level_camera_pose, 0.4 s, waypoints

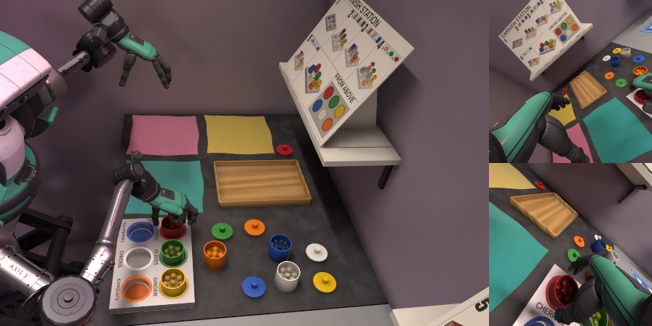R -117 849 755, 0 100 0, 98 0 20, 76, tips 15 1 124, 24 93 125, 7 93 126, -10 40 66, -21 39 59. L -221 556 983, 0 100 1, -99 0 -13, 96, tips 15 12 123, 21 -106 124, 4 -106 125, -13 -107 122, -28 -104 102. Base. Camera 1694, 6 64 77, 100 -10 0
R471712439500600500598500520076t500500500i500500500m500500500r500500500l500500500 L445639496500600501401500487096t500500500i500500500m500500500r500500500l500500500 B500500500

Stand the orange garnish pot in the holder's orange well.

R479703433500600500595500530082t500497500i500503500m500503500 L445639496500600500401500488096
